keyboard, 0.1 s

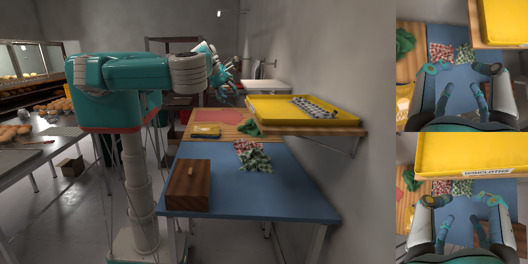R 135 186 860, 56 81 16, -61 54 -58, 50, tips 0 -31 123, 32 0 123, 0 32 123, -31 0 123. L 162 188 1089, 50 81 -31, 48 -56 -68, 50, tips 0 32 123, 31 0 123, 0 -32 123, -32 0 123. Base. Camera 567, -1 38 93, 100 2 0

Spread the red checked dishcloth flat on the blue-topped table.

R> a6 f9 w15 i1 j1 L> a7 f9 w13 j1
